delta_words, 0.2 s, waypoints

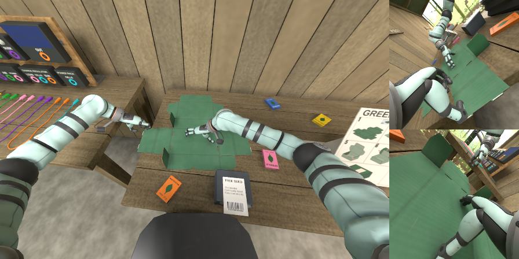R 25 560 365, -2 100 1, -96 -2 29, 81, tips 13 -31 89, 18 110 90, 3 110 91. L -249 499 375, 17 98 3, -98 17 -7, 29, tips 13 -11 91, 13 -68 91, 5 -37 62. Base. Head 0 44. Camera 558, 0 79 61, 100 0 0

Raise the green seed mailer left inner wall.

R right 2 down 11 near 1 tipnear 1 tipright 2t499501501i500499500m500489507 L left 14 down 26 near 10 tipnear 1t500500500i500500500m500500500 B500500500
